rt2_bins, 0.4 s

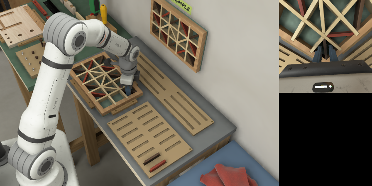R 469 286 14, 0 0 -100, 49 87 0, 20. Camera 195 -602 1049, 23 62 -75, 94 -34 0

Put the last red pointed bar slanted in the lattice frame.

0 128 128 138 128 128 128 209
